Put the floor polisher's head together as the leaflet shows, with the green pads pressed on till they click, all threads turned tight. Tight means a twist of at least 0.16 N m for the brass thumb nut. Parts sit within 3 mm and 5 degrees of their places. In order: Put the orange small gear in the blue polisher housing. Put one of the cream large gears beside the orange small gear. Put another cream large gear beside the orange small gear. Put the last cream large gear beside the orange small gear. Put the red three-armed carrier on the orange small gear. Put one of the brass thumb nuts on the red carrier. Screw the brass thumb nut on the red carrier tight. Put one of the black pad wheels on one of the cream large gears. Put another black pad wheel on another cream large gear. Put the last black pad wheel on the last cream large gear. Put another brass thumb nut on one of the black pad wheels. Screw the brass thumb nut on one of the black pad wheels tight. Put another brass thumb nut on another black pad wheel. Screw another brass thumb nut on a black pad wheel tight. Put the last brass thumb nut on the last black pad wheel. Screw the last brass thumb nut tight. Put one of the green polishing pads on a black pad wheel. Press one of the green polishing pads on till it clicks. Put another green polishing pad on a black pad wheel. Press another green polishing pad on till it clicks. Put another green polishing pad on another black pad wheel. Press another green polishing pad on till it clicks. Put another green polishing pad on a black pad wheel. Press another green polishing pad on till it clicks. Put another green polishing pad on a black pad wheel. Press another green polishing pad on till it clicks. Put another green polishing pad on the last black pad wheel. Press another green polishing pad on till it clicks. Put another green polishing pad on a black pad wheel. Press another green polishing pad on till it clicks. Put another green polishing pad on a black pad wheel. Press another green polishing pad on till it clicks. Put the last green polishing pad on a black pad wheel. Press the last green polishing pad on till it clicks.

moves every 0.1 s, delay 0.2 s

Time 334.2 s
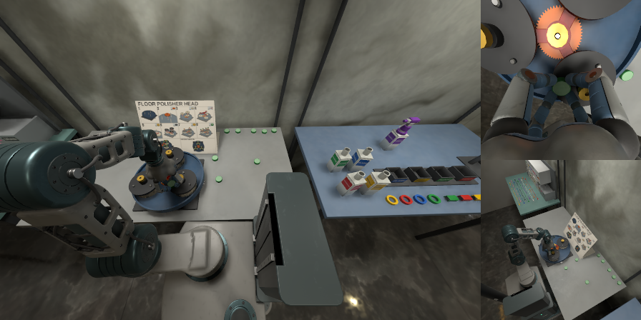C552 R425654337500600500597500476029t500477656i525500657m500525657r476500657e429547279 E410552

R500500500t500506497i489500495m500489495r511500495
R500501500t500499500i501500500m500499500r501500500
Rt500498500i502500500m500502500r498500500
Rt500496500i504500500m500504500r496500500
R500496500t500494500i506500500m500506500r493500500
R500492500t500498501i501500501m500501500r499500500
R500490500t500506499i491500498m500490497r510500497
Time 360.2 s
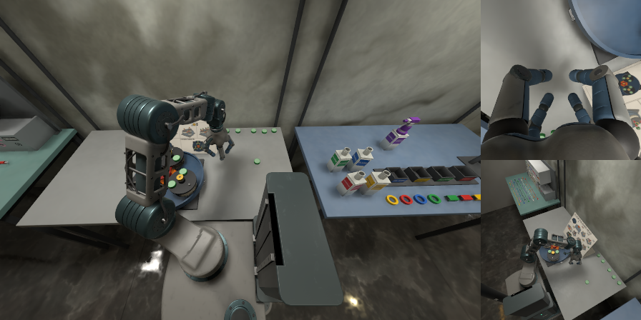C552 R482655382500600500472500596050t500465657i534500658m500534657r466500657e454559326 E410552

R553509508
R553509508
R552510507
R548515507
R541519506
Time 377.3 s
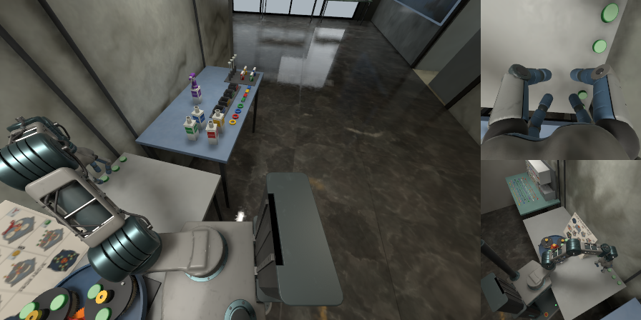C552 R338653343500600500445500583054t500464657i537500658m500536657r464500657e390569299 E410552

R460526485500504501500
R466525486500504501500
R476521491
R485516495500501501500
R494509498
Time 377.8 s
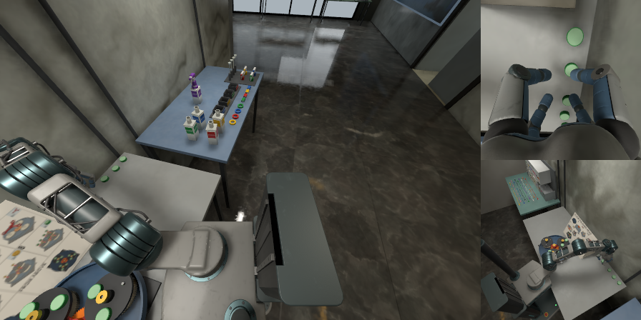C552 R317666335500600500451500587054t500464657i537500658m500536657r464500657e377585300 E410552

hold
hold
R500499501
hold
hold
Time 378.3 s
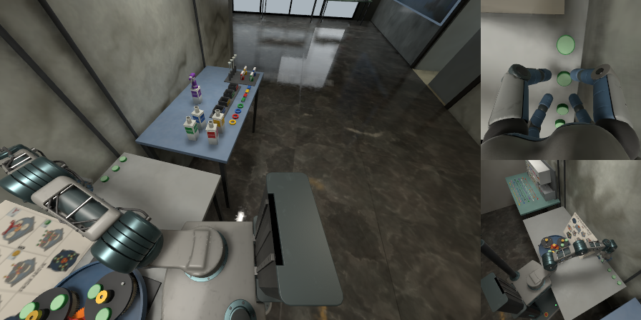C552 R314669334500600500451500587054t500464657i537500658m500536657r464500657e376587300 E410552

R500500500
hold
R499502500i499500500
R497509503t500504499i493500498m500493498r507500498
R495517505t500501500i499500500m500499500r501500500
R496521504t500506498i491500497m500491497r508500497
R498521502t500499500i500500501m500501500r499500500
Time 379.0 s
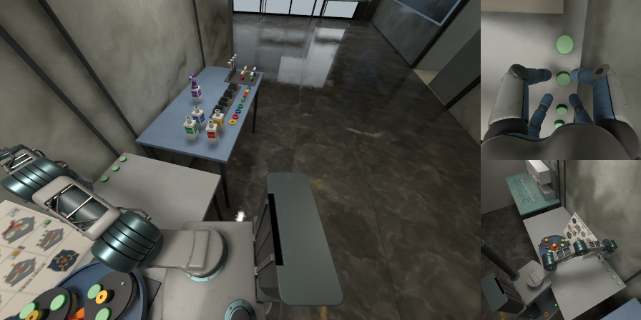C552 R313672335500600500451500587049t500465657i534500657m500534657r466500657e375590302 E410552

R500515500t500499501i502500501m500502501r498500501
R500509500m500504502
Re499506497
R500501500i501500500
hold
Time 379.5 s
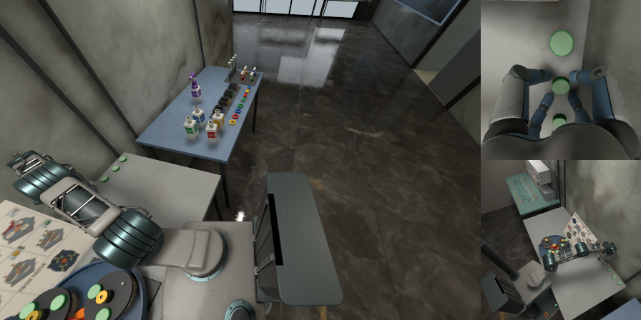C552 R313680336500600500451500587050t500465658i534500657m500534657r466500657e374594302 E410552

Rt500505500i495500500m500495500r504500500
hold
Rt500506500i495500500m500495500r504500500
Rt500505500i495500500m500495500r504500500
Rt500505500i495500500m500495500r504500500
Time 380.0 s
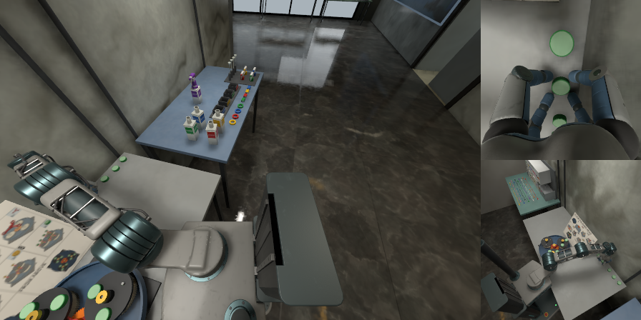C552 R313680336500600500451500587042t500469658i531500657m500531657r469500657e374595302 E410552

Rt500505500i495500500m500495500r504500500
Rt500505500i495500500m500495500r504500500
Rt500500499i499500500m500500499r504500501
Rt500502499i498500499m500498499r501500500
Rt500508497i490500496m500489496r508500497
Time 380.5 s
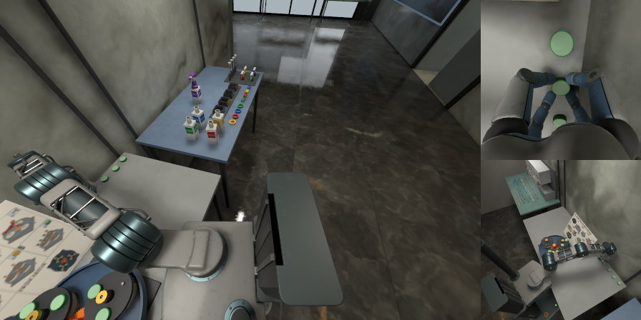C552 R313679336500600500451500587034t500474658i526500658m500527658r474500658e374595302 E410552

Rt500513495i481500491m500481492r516500492
Rt500516493i476500488m500476489r522500489
Rm500476488
hold
R500501499m500477489
hold
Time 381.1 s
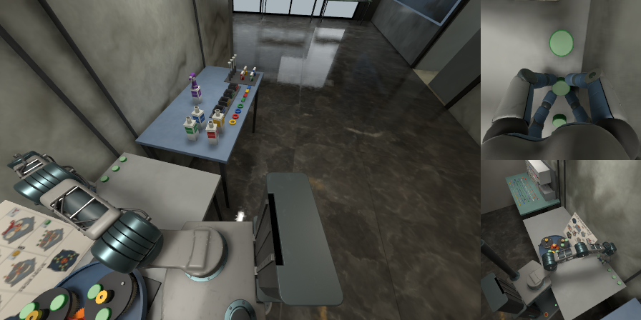C552 R313680336499600500451500587030t500476657i524500657m500525657r475500657e374595302 E410552

hold
R501491499
R504481499500499499500
R514471500500497500500
R526467500500496500500
R535465497500496500500
R540467493500495499500
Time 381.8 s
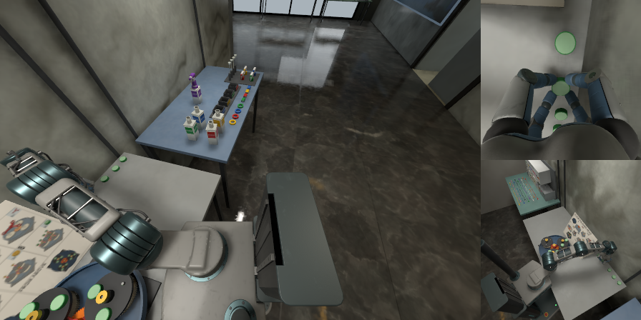C552 R317671335500600500449500586030t500476657i524500657m500525657r475500657e378584299 E410552

R542470487500495499500
R542471481500495499500
R537474472500495499500
R532478464500494499500
R526482457500494499500
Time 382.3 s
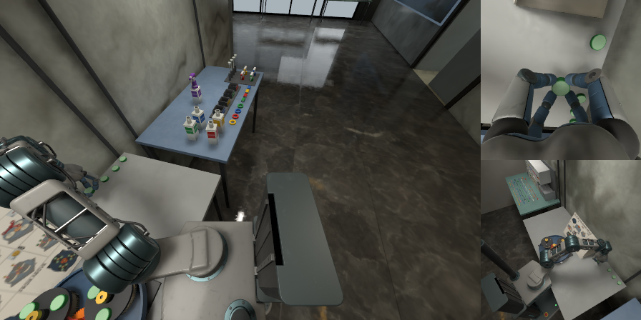C552 R338655329499600501441499581030t500476657i524500657m500525657r475500657e394563287 E410552

R523485453499495499500
R519487451499495499500
R515489450500495499500
R512491448500495499500
R511492447500495499500
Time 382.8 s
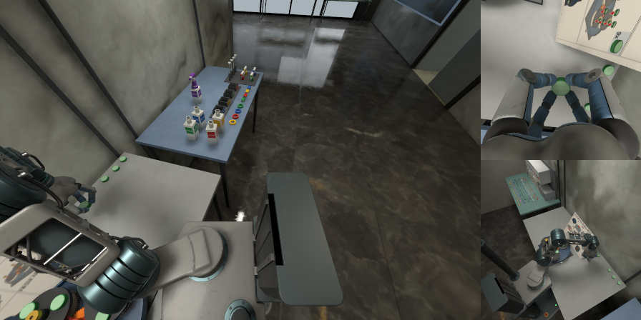C552 R350646305499600500433499575030t500476657i524500657m500525657r475500657e408553267 E410552

R510493448499494499500
R509494448499494499500
R508495447500495499500
R507496447500495500500
R507496447499495500500
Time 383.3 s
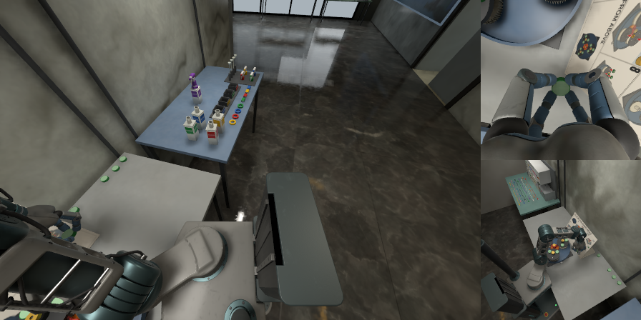C552 R355642277500600500426500568030t500476657i524500657m500525657r475500657e418549252 E410552

R507497447499495500500
R506498447500494500500
R506499447500494500500
R506501447500495499500e507502479
R505504448499495500500
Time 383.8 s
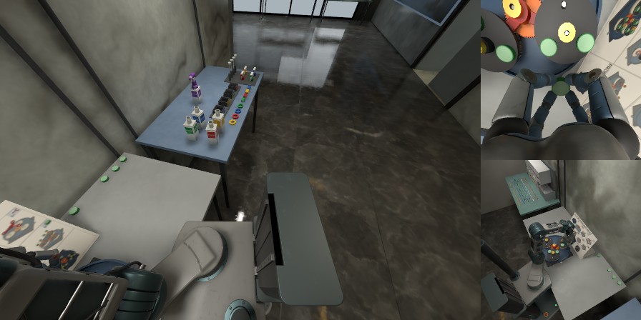C552 R359641248499600501420499560030t500476657i524500657m500525657r475500657e426548241 E410552

R504508451499495500500
R504511459499496500500
R503513472500497500500
R502514484500497500500
R500509493
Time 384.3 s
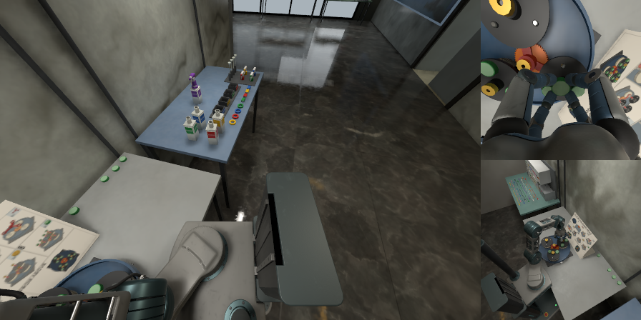C552 R361645223500600500415500553030t500476657i524500657m500525657r475500657e426549232 E410552

hold
R500500500
hold
hold
hold
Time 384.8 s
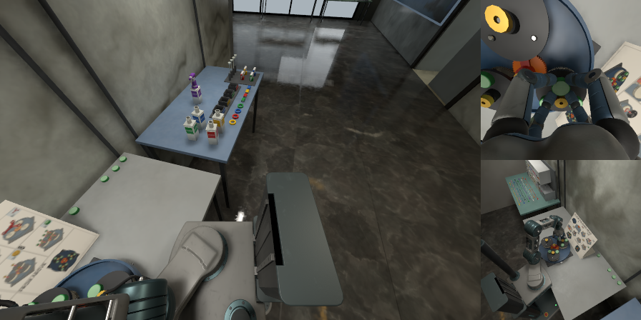C552 R361648220500600500414500551030t500476657i524500657m500525657r475500657e424550231 E410552

hold
R499506500
R498512500
R499513500m501477489r521501489
R500509500
R501506500
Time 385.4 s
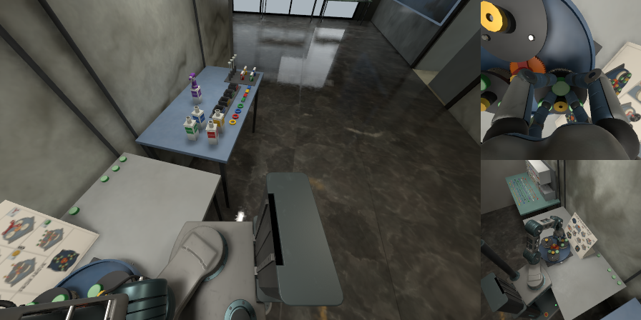C552 R361652220500600500414500551030t500476657i524500657m500525657r475500657e422551231 E410552

R500504500
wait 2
R500500500
hold
Rt500511495i483501492m501482492r516501492
R500500500t500504499i494500498m500494498r506500498
R500501500t500499500i501500500m500501500r499500500
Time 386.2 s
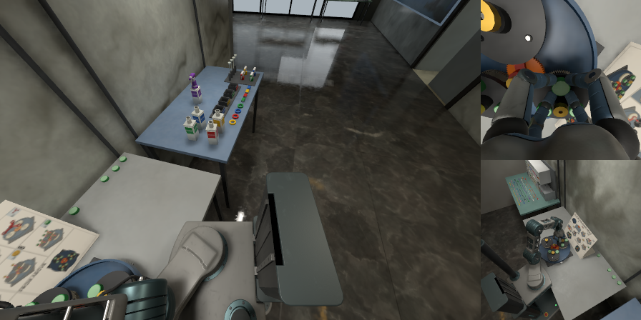C552 R361654220500600500414500551030t500476657i524500657m500525657r475500657e421551231 E410552

Rt500497500i503500500m500503500r497500500
R500500500t500495500i505500500m500505500r495500500
R500496500t500492500i507500500m500507500r493500500
R500492500t500499500i500500499m500500499r499500501
R500490501t500508498i489500497m500489497r509500498
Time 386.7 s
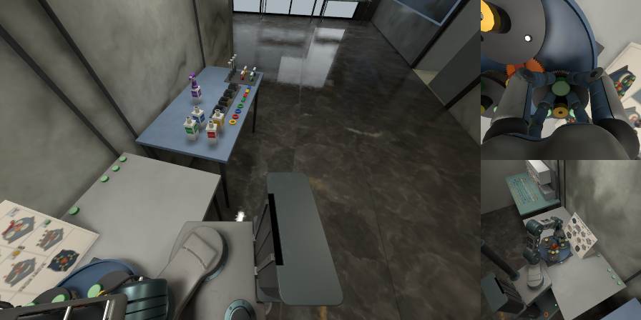C552 R361653220500600500414500551041t500470658i529500658m500530658r470500657e422551231 E410552

R500490501t500505500i495500500m500495500r504500500
R500493500t500501500i500500501m500499500
Rt500504499i494500498m500494498r508500498
Rt500499500i501500500m500501500r499500500
Rt500504499i494500498m500494498r505500498
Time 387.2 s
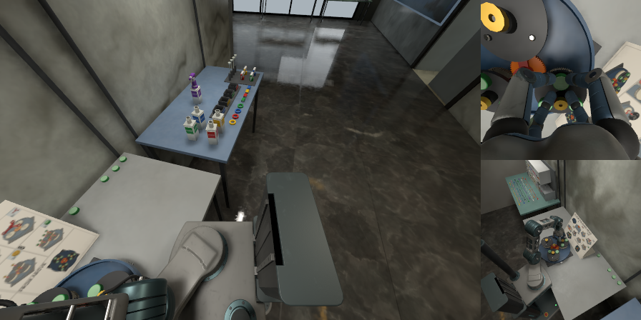C552 R361649220500600500414500551031t500475657i525500657m500525656r475500657e423550231 E410552

Rt500502501i499500502m500499502r501500502
Rt500510501i491500502m500492502r509500502
Rt500510501i491500502m500492502r509500502
Rt500502499i496500499m500497499r504500499
Rt500509495i486500493m500486493r514500493
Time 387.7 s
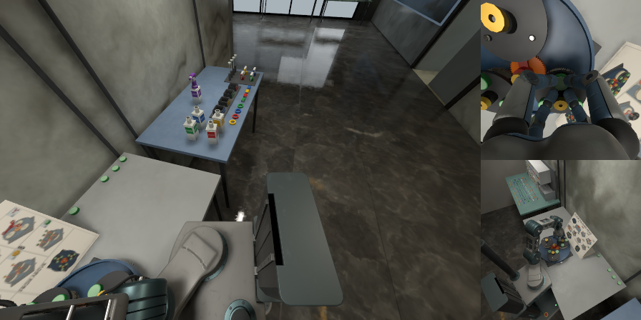C552 R361649220500600500414500551015t500484658i516500658m500518658r483500658e423550231 E410552

R500501500t500503499i495500498m500495498r505500498
R500504500t500508497i488500495m500489495r512500495
R500507500t500507498i489500495m500490496
R500509500t500501500i498500499m500499500r501500500
R500510501
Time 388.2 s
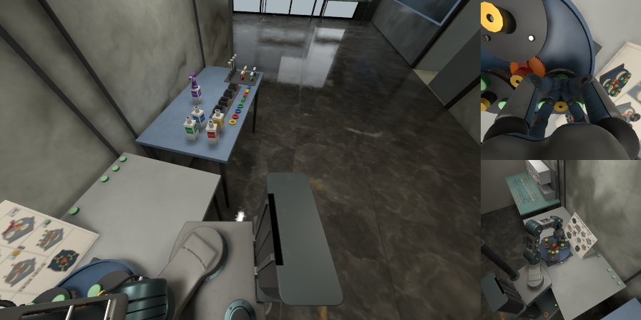C552 R361651220500600500414500551004t500488656i510500656m500511655r490500655e423551231 E410552

R500513501t500499500i499500500
R500515501t500505497i490500495m500491495r509500495
R500516501t500510495i483500490m500484491r516500491
Rt500512494i481500488m500482489r518500489
hold
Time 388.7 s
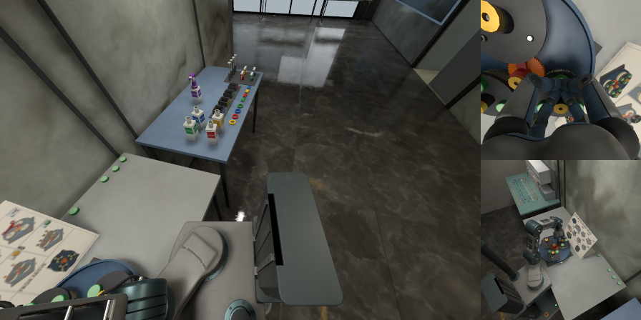C552 R360652220499600500414499551003t500489655i509500655m500511655r491500655e421551231 E410552

Ri482500489
R500514501
R500505501
R500495502t500510495i483500490m500483491
R500485507500498500500t500501498i494500495m500494496r506500496
R500476515500495501500t500484501i515500501m500514501r485500501
R499477529500491500500t500475502i529500502m500528502r471500503
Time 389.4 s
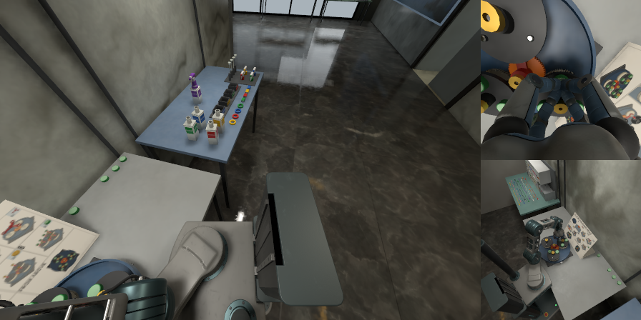C552 R361650221500600500414500551002t500489655i509500655m500511655r491500655e424550232 E410552

R498482541500489500500t500474503i529500503m500528503r471500503
R498488550499488500500
R499491553500487499500
R498493554500487499500m500503500e497499515
R497494553500487500500e495499515
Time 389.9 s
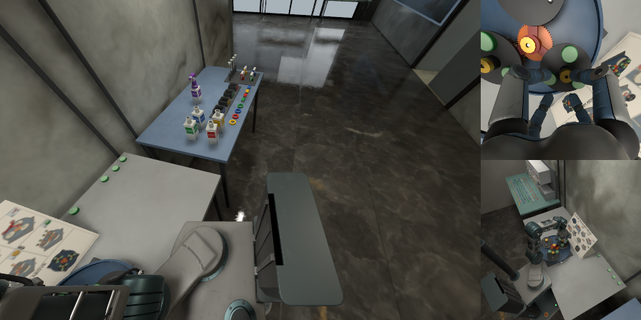C552 R360641240499600499406499535059t500461658i538500658m500539658r462500658e427547241 E410552

R497496553501487500500
R496498555501487500500
R494499554500487500500
R494499554500488500500
R492500554501488500500
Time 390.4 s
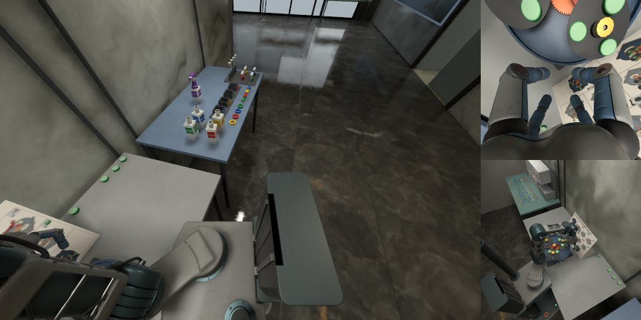C552 R359638269500600499401500511061t500460658i540500658m500540657r460500658e423547251 E410552

R490502553501487500500
R487504552500487500500
R484506551500487500500
R479509549501487500500
R474513545501487501500
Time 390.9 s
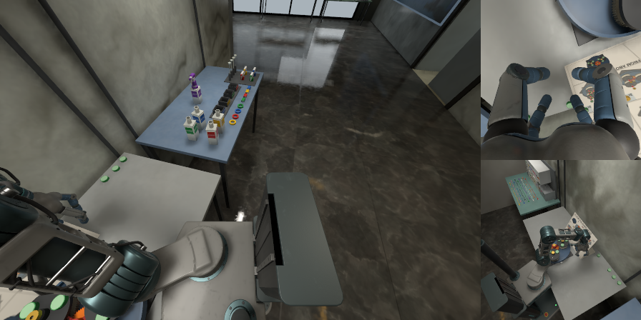C552 R354639297500600499401500487061t500460658i540500658m500540657r460500658e412550267 E410552

R468517538500487501500
R462520531500487501500
R457524521501487501500
R454526511501487501500
R453528503500487501500
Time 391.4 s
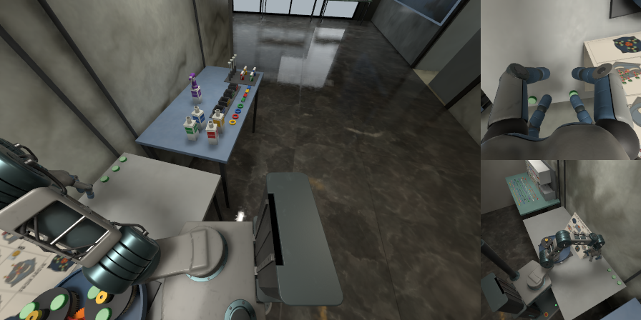C552 R338647318500600499407500463061t500460658i540500658m500540657r460500658e394560285 E410552

R454529498500488501500
R458529495501488501500
R464528493501489501500
R476525494500492501500
R487520497500495501500
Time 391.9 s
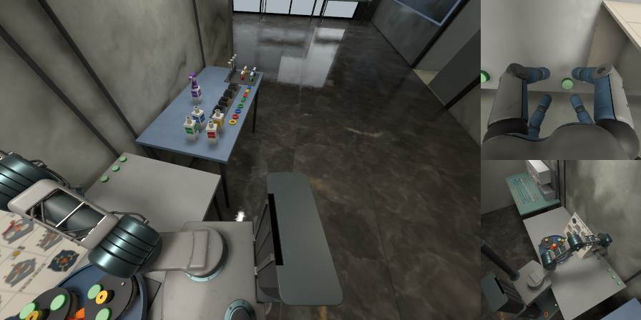C552 R315662320501600500418501443061t500460658i540500658m500540657r460500658e376579292 E410552

R495511498
R498503498500499501500
hold
hold
R500500500
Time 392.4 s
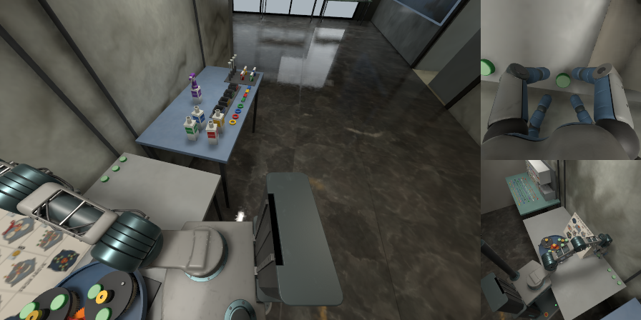C552 R310669318500600500422500437061t500460658i540500658m500540657r460500658e374584293 E410552

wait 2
R500509500
R500518500
R501522500
R500520500e498510498
R500515500
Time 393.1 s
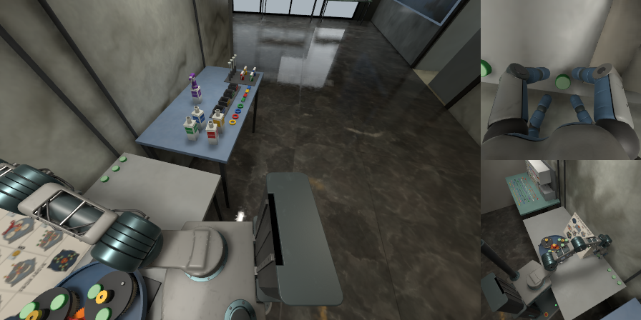C552 R310674318500600500422500437061t500460658i540500658m500540657r460500658e373587293 E410552

R500510500
R500504500
hold
hold
Rt500506500i494500500m500495500r505500500
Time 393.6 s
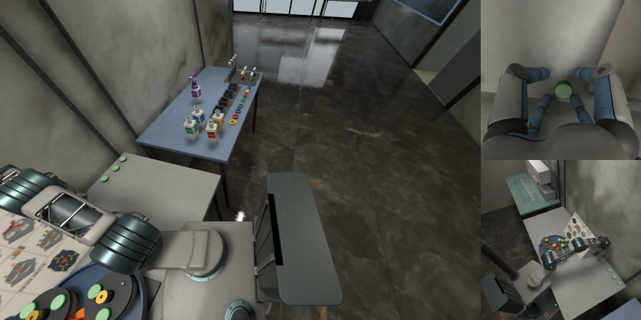C552 R309680319500600500422500437062t500460658i540500658m500540657r460500657e372589293 E410552

hold
R500501500t500506500m500495500r505500500
Ri496500500m500495500r505500500
R500501499t500505498i492500498m500493498r507500498
Rt500510496i485500495m500486495r514500495
Rt500512496i483500493m500484494r516500494
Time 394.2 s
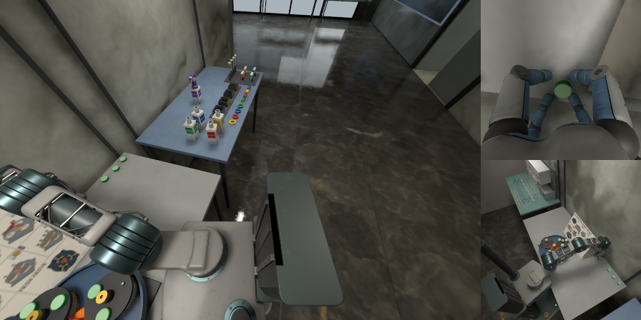C552 R309680319500600500422500437049t500466658i534500658m500534657r466500657e372589293 E410552

Rt500497502i505500502m500503502r497500502
R503499502i509500503m500508503r493500503
R507499504t500492503i510500503m500508503r492500503
R508500504t500493501i507500501m500506501r494500501
Ri503500500m500503500
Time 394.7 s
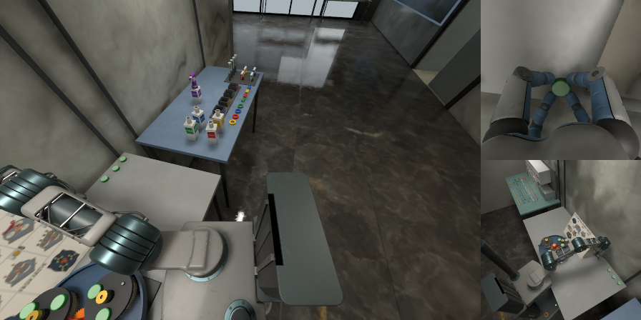C552 R310680319500600500422500437043t500469657i531500657m500531657r469500657e373588293 E410552

Rt500496500m500501500r497500500
Rt500497500
R498501499t500498500
R493501497t500499500
R492501497t500503499i496500499m500496499r504500499
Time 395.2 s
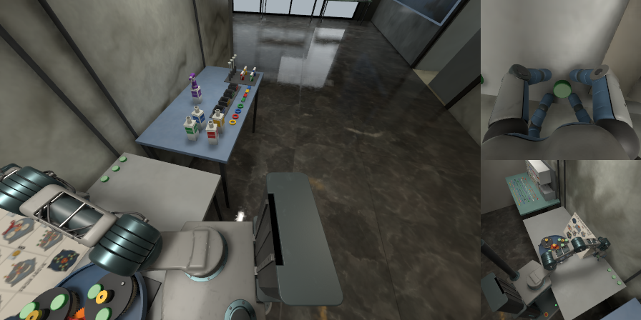C552 R312680319500600500422500437053t500463658i535500657m500535658r465500657e373587293 E410552

Rt500508498i490500497m500490497r510500497
Rt500512496i484500494m500484494r516500494
R500500499t500500501i503500501m500503501r497500501
hold
Rt500494502i511500503m500512503r490500503
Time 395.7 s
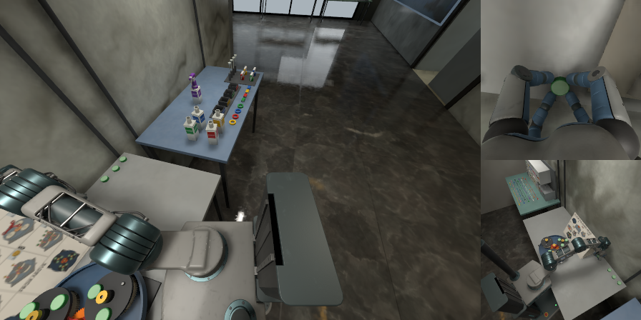C552 R310680318500600500422500437035t500471655i526500655m500525654r473500655e372589293 E410552

Ri505500501m500505501r496500501
Rt500498500
R501501501
Ri499500500
Rr499500501
hold
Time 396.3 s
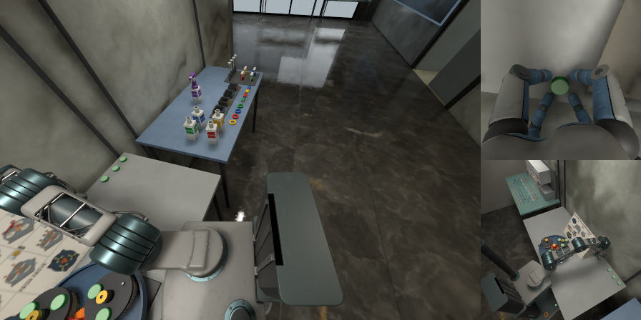C552 R310680318500600500422500437050t500465657i535500657m500535657r466500657e372589293 E410552

R501500500t500504500i495500500m500496500r504500500
Rr505500500
Rt500504500i495500500m500496500
Rt500504500i495500500m500496500r505500500
Rt500504500i495500500m500496500r505500500
Rt500504500i495500500m500496500
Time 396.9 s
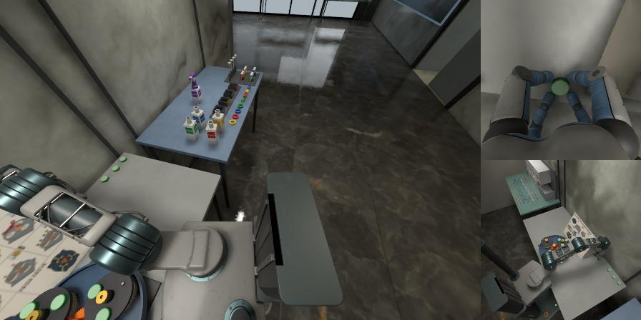C552 R310680318500600500422500437041t500470657i529500657m500530657r471500657e372589293 E410552

Rt500504500i495500500m500496500r505500500
Rt500504500i499500500m500496500r500500501
Rt500499500i501500500m500496500
Rt500503499i494500498m500496499r505500498
Rt500508496i485500493m500488494r514500494
Rt500515493i477500489m500481490r522500489
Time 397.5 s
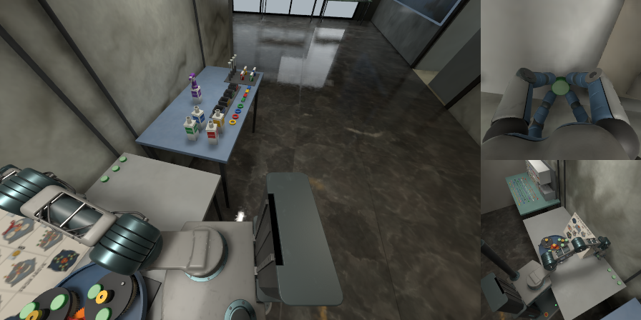C552 R310680318500600500422500437033t500473658i526500658m500525658r473500658e372588293 E410552

Rt500515493i477500488m500479489r523500488
hold
hold
R501490501500501500500r522500489
R504480502
